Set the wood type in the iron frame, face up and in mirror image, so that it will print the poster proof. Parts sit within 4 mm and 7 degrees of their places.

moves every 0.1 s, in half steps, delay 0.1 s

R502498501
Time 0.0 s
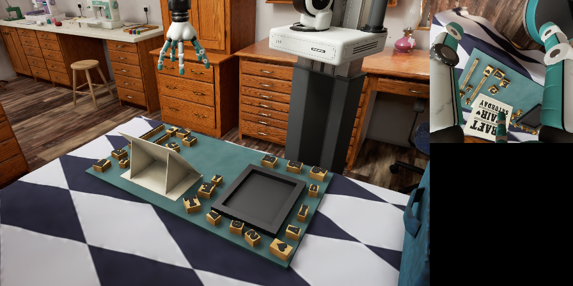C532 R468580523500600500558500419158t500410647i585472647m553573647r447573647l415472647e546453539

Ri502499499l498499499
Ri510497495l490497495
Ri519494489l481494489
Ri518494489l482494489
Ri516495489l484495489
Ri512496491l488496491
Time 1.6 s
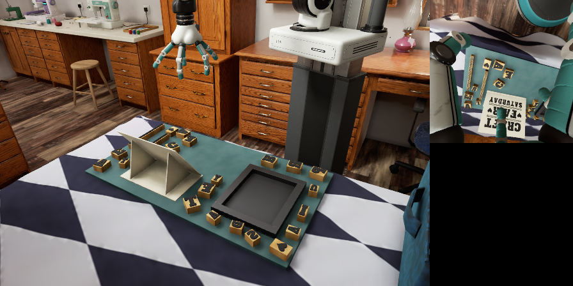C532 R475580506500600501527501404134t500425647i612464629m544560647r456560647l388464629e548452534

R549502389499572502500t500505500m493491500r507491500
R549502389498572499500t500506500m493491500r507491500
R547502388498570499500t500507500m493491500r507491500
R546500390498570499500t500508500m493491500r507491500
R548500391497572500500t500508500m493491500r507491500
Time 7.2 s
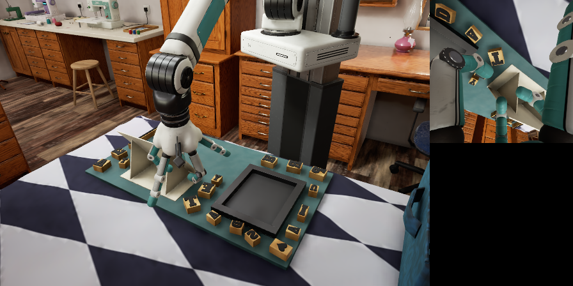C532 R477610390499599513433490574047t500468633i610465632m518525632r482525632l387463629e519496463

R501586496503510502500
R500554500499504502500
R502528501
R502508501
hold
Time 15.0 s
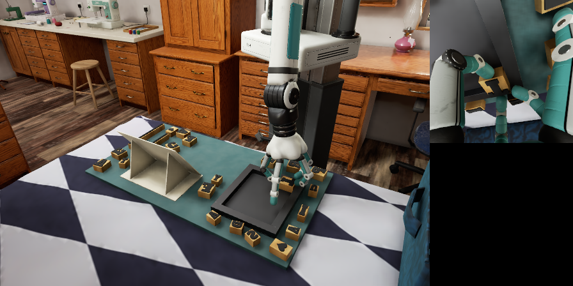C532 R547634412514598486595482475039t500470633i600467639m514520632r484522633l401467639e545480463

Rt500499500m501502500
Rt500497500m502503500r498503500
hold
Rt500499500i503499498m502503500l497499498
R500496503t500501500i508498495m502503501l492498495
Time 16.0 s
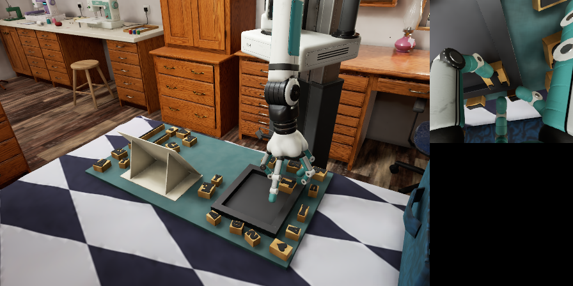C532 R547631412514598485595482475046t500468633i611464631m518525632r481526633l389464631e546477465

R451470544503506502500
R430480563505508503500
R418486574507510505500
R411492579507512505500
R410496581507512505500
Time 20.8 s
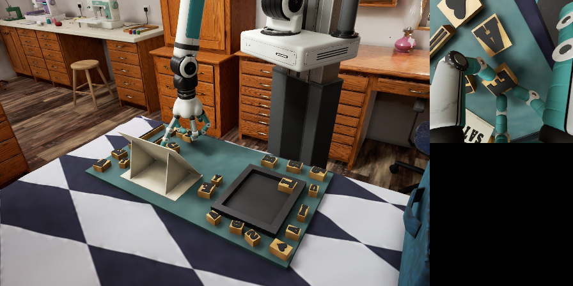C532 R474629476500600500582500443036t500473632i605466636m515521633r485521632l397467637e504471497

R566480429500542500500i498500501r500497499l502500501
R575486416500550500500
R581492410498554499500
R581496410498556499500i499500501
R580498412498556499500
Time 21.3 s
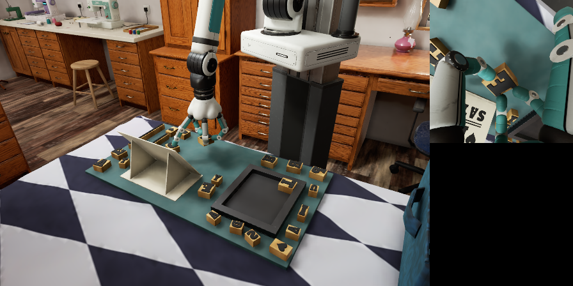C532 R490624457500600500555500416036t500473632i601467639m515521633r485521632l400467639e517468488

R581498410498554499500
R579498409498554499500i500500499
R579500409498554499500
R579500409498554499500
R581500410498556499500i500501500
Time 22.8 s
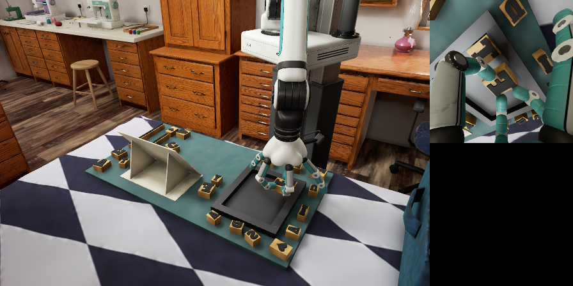C532 R539627401500600500445500416036t500473632i600468639m515521633r485521632l401467639e547482461

hold
hold
R499496502
hold
hold
R500498503
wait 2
R502498504502498501500
R503498507503498500500i500499500r499497499
R504502508506500499500
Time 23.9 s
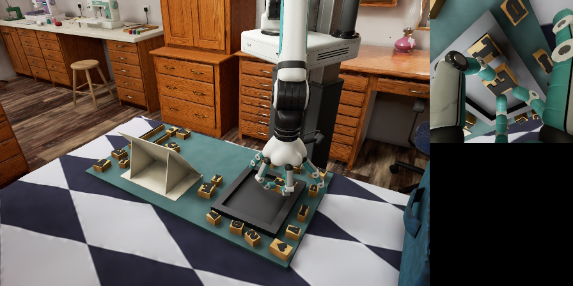C532 R539627401500600501446500416036t500473632i600468639m515521633r485521632l401467639e547482461

R505508511507500497500
R503520510
R503528507503498500500
R504524505
R507516505500500500500t500502499m501498499r500498499
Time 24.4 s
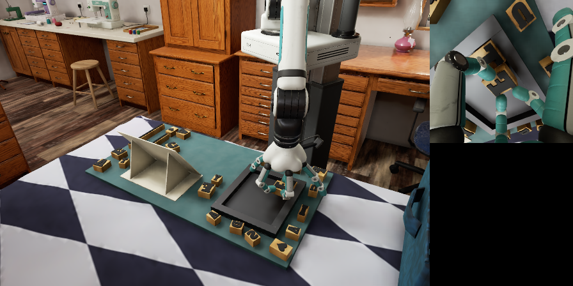C532 R540632403501600505447505415036t500473632i600467639m515521632r485521632l401467639e547487459

R507506505t500501500m500499500r500499500
R505502506t500499500m500501500r500501500
Rm500501500r499501500
Rt500498500m501501500r499501500
Rt500498500m501501500r499501500
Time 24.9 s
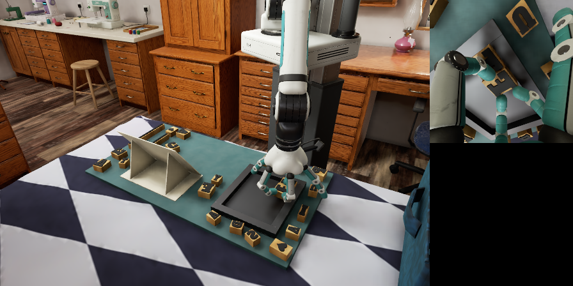C532 R541634403501600505447505416037t500473632i600467639m515522633r485522633l401467639e548487458

Rt500497500m502502500r499502500
hold
R502498501t500497501m501501500r499501500
hold
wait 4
R503494502t500498501m501501500r499501500
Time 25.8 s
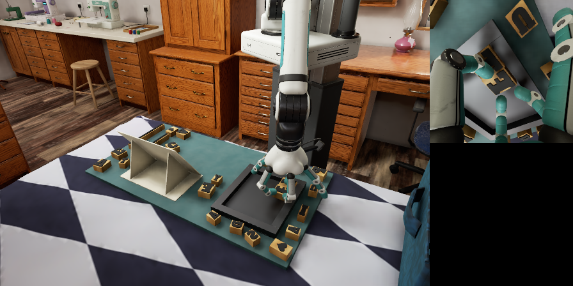C532 R541634403501600505447505416043t500469632i600467639m517524633r483523633l401467639e548487458

R500486503
R498472503500498500500t500499500i503499498r499502500l497499498
R488458506500496500500t500501500i508498495m501501500r499501500l492498495
R462444512498486499500t500501499i510497493l491497493
R432436520498476499500i509497493l491497493
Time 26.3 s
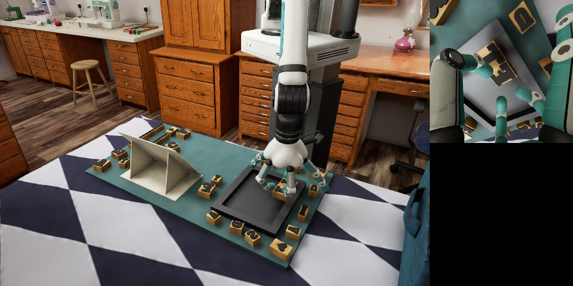C532 R538626404501600504451505413046t500468633i607465635m518525633r482525633l394465635e546481462

R406428529498468499500i505498495l494498495
R392424534498462499500i503499497l495499496
R385424534498458499500i502499498
R384432535500458500500
R384446535500458500500i504499496
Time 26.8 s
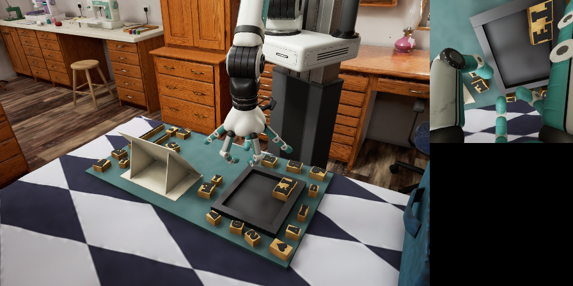C532 R512609411502600503480503402046t500469632i610464632m518525633r482525633l387463629e536471473

R385460534500458500500i502500498
R385470534499460502500
R384476535497460500500i502499498
R384478535498458499500i503499497
R384480535500458500500
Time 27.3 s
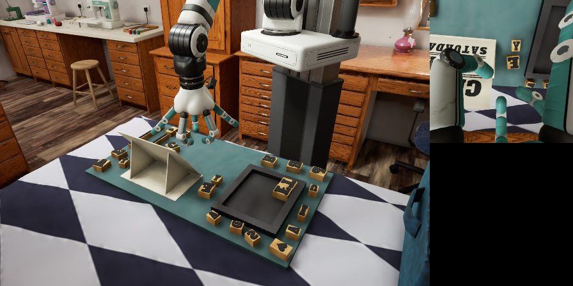C532 R478599421502600502521502402046t500469632i611464631m518525633r482525633l387464629e521469483

R387480535499458502500
R387480535499458502500
R384480535499458502500
R384482535499458502500
R384492535497458500500
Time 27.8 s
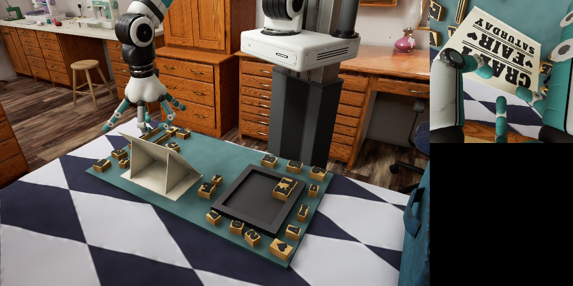C532 R447594430501600502557501418046t500469632i611464631m518525633r482525633l387464629e508475488

R385506534497458500500
R385522534499460502500
R387532535499460502500
R388538536499460502500
R395544533499462502500
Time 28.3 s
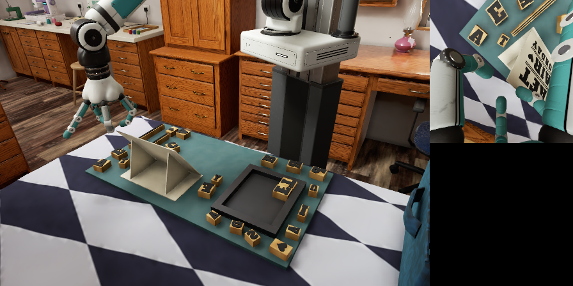C532 R416601438501600501583500444046t500469632i611464631m518525633r482525633l387464629e492493490

R421564525499470502500
R450582516499482502500
R477594508499492502500
R495590504
R502566501
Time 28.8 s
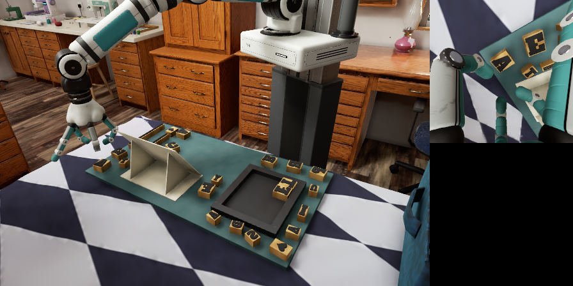C532 R404622442501600500591499458046t500469632i611464631m518525633r482525633l387464629e483516490

R502534501
R502512501499500502500
hold
hold
hold
R503498502
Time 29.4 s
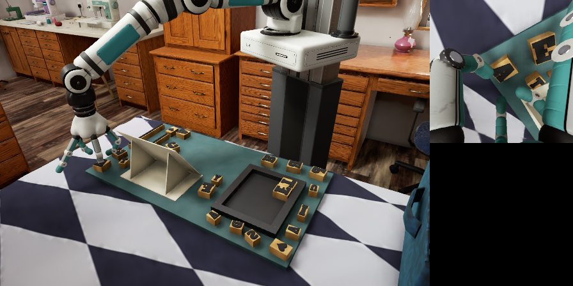C532 R404627442500600500591500458046t500469632i611464631m518525633r482525633l387464629e482520490

R504500505
R505508506
R507520507
R507530505
R505534503
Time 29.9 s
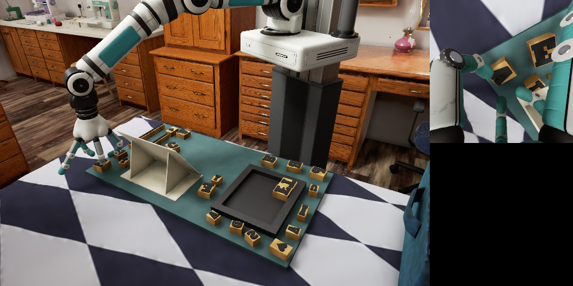C532 R405631443500600500591500458046t500469632i611464631m518525633r482525633l387464629e482521490

R503526502
R502516504i501499498m499498500r501499500
R500504503t500504500m497496500r503496500
R500500503t500508500m495493500r505493500
Rt500510501i503499497m497496500r503496500
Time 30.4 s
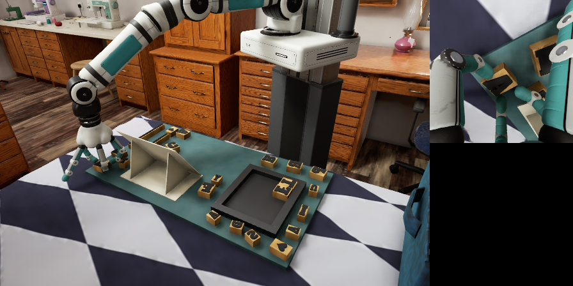C532 R405636443500600500591500458041t500471632i609464632m517523633r483523633l387464629e482524489

Rt500505501m497496500r503496500
Rt500501499i503499497m499498498r501498498
Rt500501497i501500500m499496497r502496497l503501503
R503500502500498500500i499501501l505501504
R502492501i498501502r501497498l506502505
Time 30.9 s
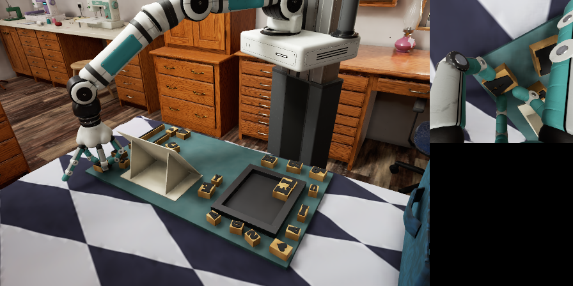C532 R405636443500600500591500458036t500473633i609464633m515521633r485521633l388464630e482524489

R500482503i496501503
R501462506i496501503m499498499r500498499l505502504
R502442511l506502504
R505426528i497501502
R510420544i497501502m500498499l504501503
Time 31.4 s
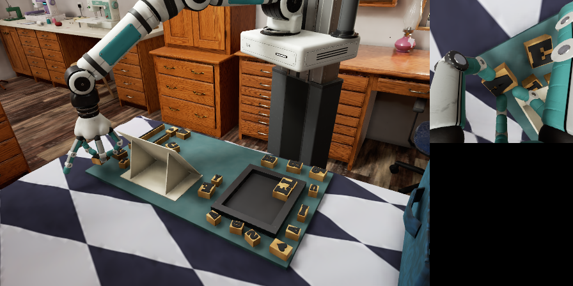C532 R406625445500600500591500459036t500473632i604466636m514521633r485521633l398467638e483513491

R519416553500504500500i497501502
R531416549500508500500i496501502l502500501
R555424522501518498500
R580434488501530498500
R599440460501538498500
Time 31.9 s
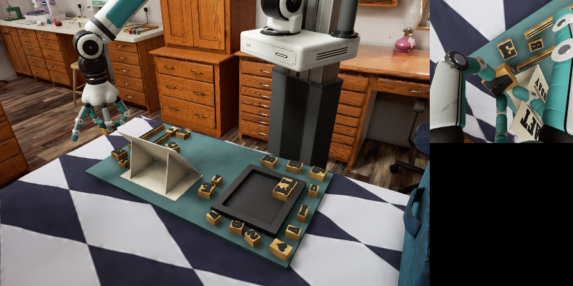C532 R415606453500600500587500450036t500473632i599467639m515521633r485521633l401467639e489491496

R606444451500540500500
R609446447500542500500
R610450449500542497500
R609462447500542497500
R609478447500542497500
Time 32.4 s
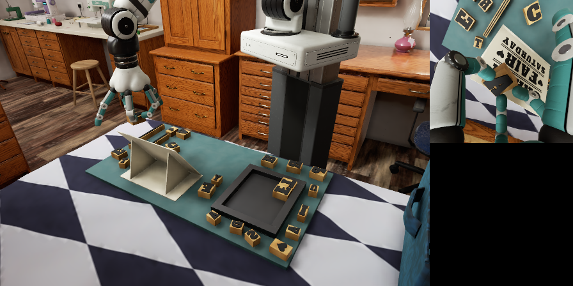C532 R446592438499600500559500419036t500473632i599467639m515521633r485521633l401467639e509470493

R609494447501542498500
R608506449500542500500t500503498m501498499r499497499
R608514449498542499500
R609514450498542499500
R609514450498542499500
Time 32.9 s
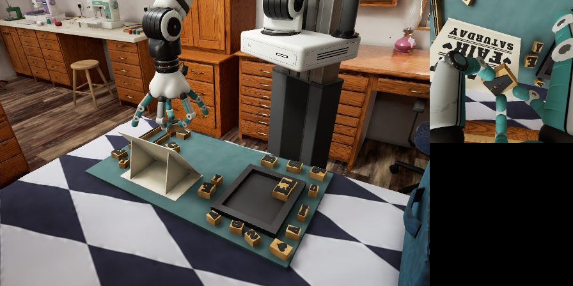C532 R474594423499600500524500403036t500473632i599467639m515521633r485520633l401467639e522466487

R608516449498542499500
R608526449498542499500
R608540449501542498500
R608558449501542498500
R608570449498542499500
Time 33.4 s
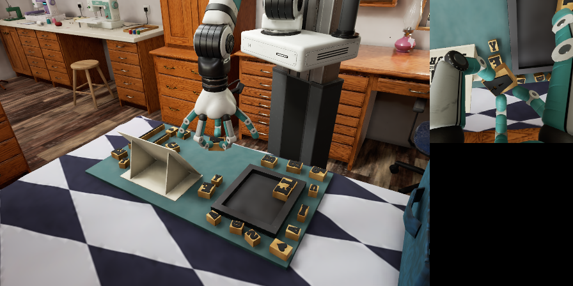C532 R500601410500600501489501401036t500473632i599467639m515521633r485520633l401467639e530468479

R606578451498542499500
R606580451498540499500
R600576453497538500500
R588566459497534500500
R559542473498524499500
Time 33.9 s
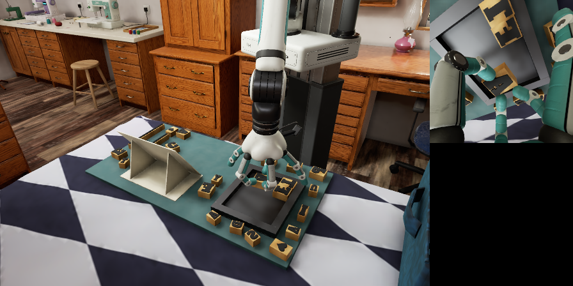C532 R528622397499600501454500411036t500473632i599467639m515521633r485520633l401467639e541481464

R532522486498514499500
R512506497
hold
hold
hold
hold
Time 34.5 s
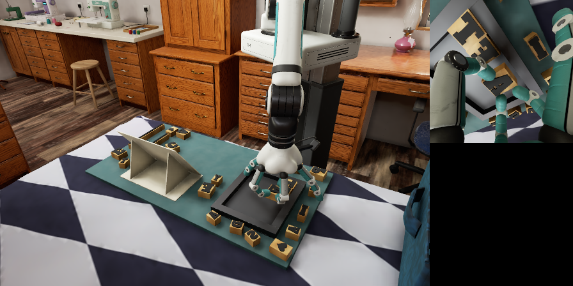C532 R534627394500600500446500416036t500473632i599467639m515521633r485520633l401467639e545486459

hold
R500498503501500498500
R502498504
R503502507505500496500
R505508511508498496500
R503520510
R503528507503500500500
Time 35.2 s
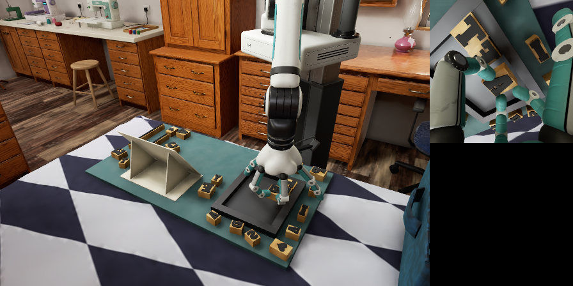C532 R535628394502600503447504415036t500473632i599467639m515521633r485520633l401467639e545488458

R503524502
R505514503r499499500
R507506505t500501500m500499500r500499500
Rt500499500m500501500r500501500
R503500502m500501500r500501500
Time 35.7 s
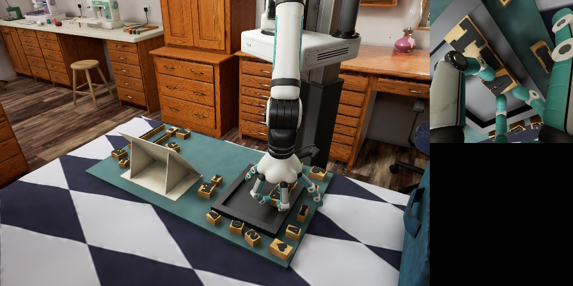C532 R536634395502600505447505416036t500473633i599467639m515521633r485521633l401467639e545492456

Rt500498500m501501500r499501500
Rt500497500i503499498m502503500r498503500l497499498
hold
Rt500497500r498502500
hold
